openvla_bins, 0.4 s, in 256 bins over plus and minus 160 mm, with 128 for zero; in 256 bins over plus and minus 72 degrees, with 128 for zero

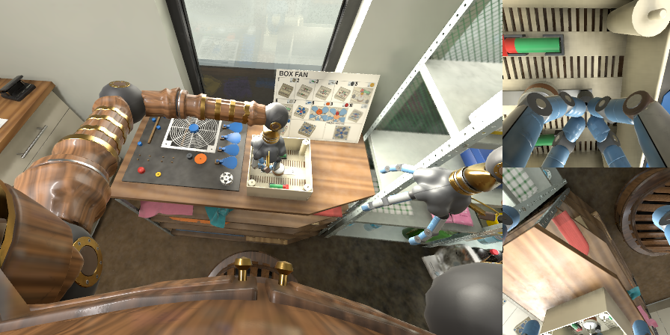R 449 108 638, -14 40 91, -98 8 -18, 195, tips 0 -110 179, 109 0 179, 0 109 179, -109 0 179. L 56 -16 882, -6 49 87, -77 54 -35, 12, tips 0 16 177, 15 0 177, 0 -15 176, -16 0 177. Base. Head 6 60. Camera 820, 0 -49 -87

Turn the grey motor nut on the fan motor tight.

128 128 128 128 128 128 255 128 128 128 128 128 128 128 128 128 128 128 128 127 135 140 128 128 128 0 128 124 126 122 128 125 128 134 125 134 128 125 128 128 128 128 128
